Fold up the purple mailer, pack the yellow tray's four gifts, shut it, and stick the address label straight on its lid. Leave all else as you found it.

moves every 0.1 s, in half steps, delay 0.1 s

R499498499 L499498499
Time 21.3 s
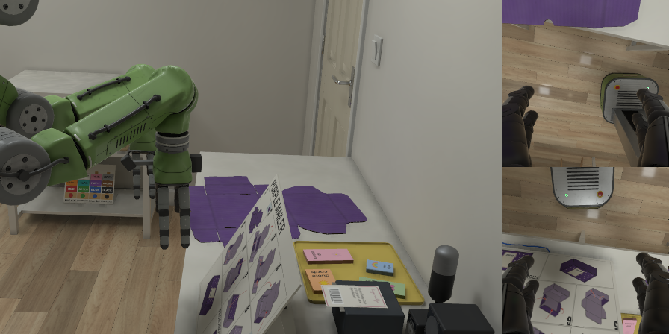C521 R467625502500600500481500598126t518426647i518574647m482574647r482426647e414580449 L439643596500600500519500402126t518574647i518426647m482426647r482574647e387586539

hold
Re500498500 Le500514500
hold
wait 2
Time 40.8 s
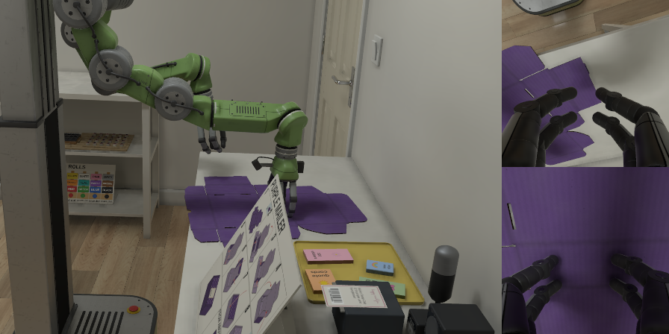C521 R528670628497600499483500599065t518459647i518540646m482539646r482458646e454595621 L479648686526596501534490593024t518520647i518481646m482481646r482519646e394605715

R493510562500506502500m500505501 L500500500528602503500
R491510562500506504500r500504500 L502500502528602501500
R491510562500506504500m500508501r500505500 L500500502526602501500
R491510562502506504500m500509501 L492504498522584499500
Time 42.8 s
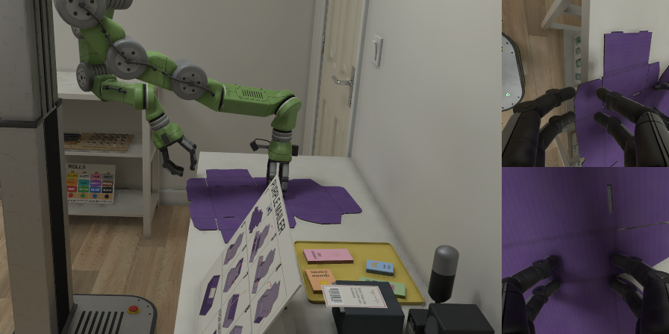C521 R527670664495600500498500600065t518459647i518541646m482540646r482457646e461586639 L458663679550587502587450502025t518521647i518480647m482480647r482520647e376608737

Rr500509500 Le498512502
R490518500t500502500i500498500m500504501r500506500 L502500498
R490498500t500508500i500492500m500494501r500509500 L499508472500494494500
R490478496t500512500i500488500m500488500r500513500 L495516442500486490500
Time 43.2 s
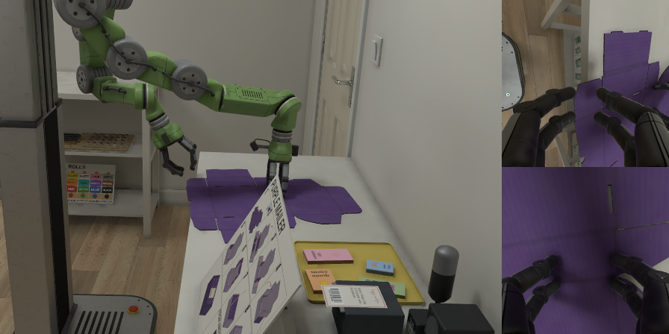C521 R527670664495600500498500600065t518459647i518540646m482540646r482457646e461586639 L458663679550587502587450502025t518521647i518480647m482480647r482520647e377610736

R499472470500494502500t500512500i500488500m500488500r500512500 L494518428500484486500
R502478436500490502500t500511500i500489500m500488499r500512500 L492518428502484486500
R500490414500486502500t500508498i500489497m500489497r500511498 L496520434502490488500
R502496408500486500500t500501500i500499500m500498500r500501500 L503522442500496490500
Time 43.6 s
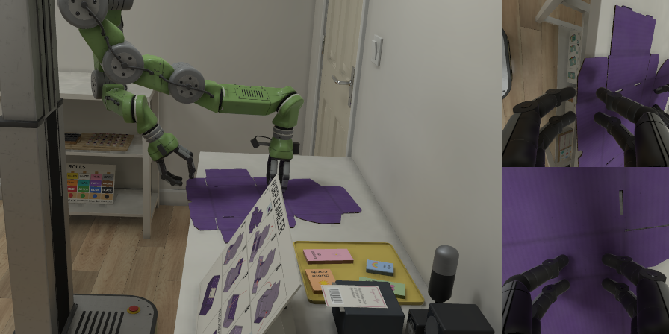C521 R526666659494600500494500600038t518473647i518527647m482529647r482472646e458588635 L457667666557582508581442511025t518521647i518480647m482480647r482520647e388613730

R502510426500488500500t500501500i500499500m500499500r500501500 L507526450500500492500
R501522452498492500500t500513497i500483495m500483495r500518495 L509526458500500492500
R501532476t500500501i500500501m500500501r500500501 L517516476500500494500
R500534490t500504499i500493499m500493499r500507499 L522506495
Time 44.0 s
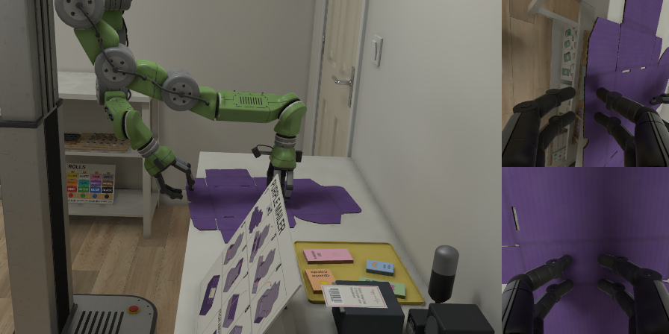C521 R527668643493600499485500599024t518480646i518520645m482521645r482479645e457591628 L459672655563577510576436512025t518521647i518480647m482480647r482520647e393616721

R498522498t500494502i500508503m500507503r500492503 L524502505
R492520498m500508503r500492503 L524500505
Rt500496501m500509503r500490503 L518490502500502498500
Rt500495501i500506501m500511504r500489504 L508480500500500496500
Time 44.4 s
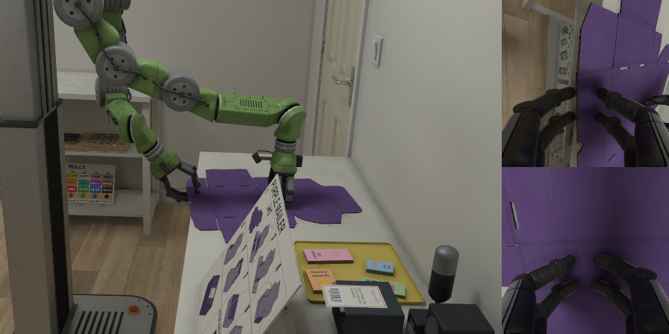C521 R528670642495600499485500599021t518481646i518518645m482516644r482484644e458591628 L464673655564577510576436512025t518521647i518480647m482480647r482520647e394616718

R492520498500500504500i500507501m500512504r500487504 L502472500500500496500
Rt500495502i500507502m500513505r500486505 L502470500500500496500
Ri500507502m500514505r500485505 L504466500502500494500
Rt500495501m500515505r500483505 L504462500502500492500
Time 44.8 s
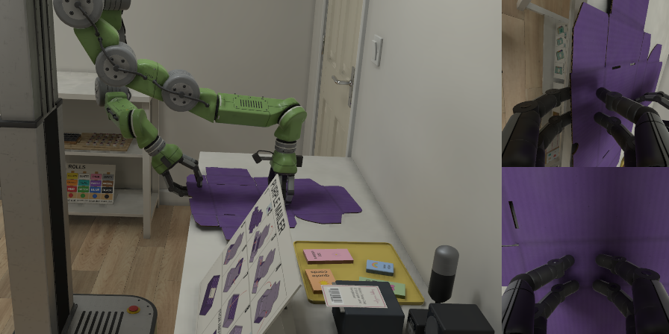C521 R528670642495600499485500599026t518479646i518521646m482517644r482484644e458591628 L465667655566575510574434512025t518521647i518479647m482479647r482520647e393616719

Rm500516505r500483505 L506454500502500488500
Rt500496501m500517505r500482505 L508450500502500486500
Rm500518504r500481504 L518440500
Rm500518504r500481504 L528434505500500506500i500501499m500501499
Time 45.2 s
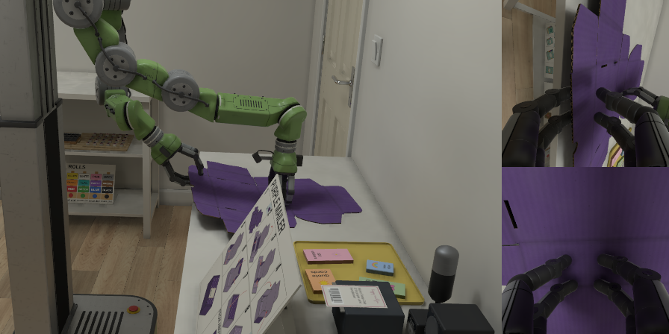C521 R528670642496600499485500599031t518476647i518523646m482519646r482481646e458591627 L466658655572569511568428510026t518521647i518479647m482479647r482520647e393615720

Rr500482503 L542428505498500520500i500502499m500502499
Rt500499500m500516503r500483503 L552426507495498528500
Rm500516503 L558432507495498532500
Rm500516503 L560440507495500532500i500503500m500503500
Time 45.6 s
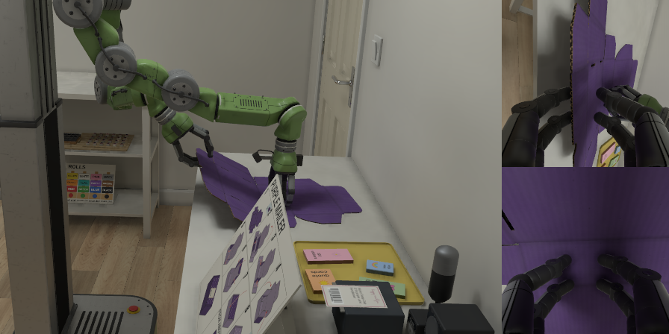C521 R528670642496600499485500599032t519475647i518523646m482522646r482476646e458591628 L473643656563577509576436512027t518521647i518478647m482478647r482520647e395613714

Rt500500501 L566444508497500530500
Rt500503499i500497500m500501501r500499501 L572444510497500526500
Rt500508497i500489497m500490497r500510497 L578446512497500522500i500503499
Rt500512496i500483495m500483495r500517495 L576452512498500518500m500502499
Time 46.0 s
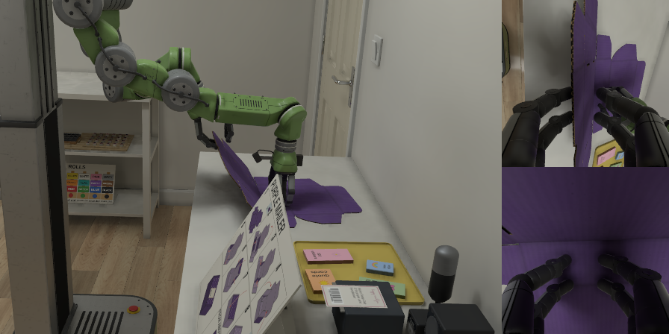C521 R528670642496600499485500599032t519475647i518524647m482523646r482476646e458591627 L486631658545589507588454513026t518521647i518479647m482480647r482520647e408607703

Rt500499501i500501501m500500501r500501501 L522490503498500508500
Rt500494503i500509503m500506503 L454536493500500496500
Rt500491503i500511503m500513505r500490505 L418564488502498490500
Rt500491503i500510503m500514505r500489505 L420568490502498490500i500501500
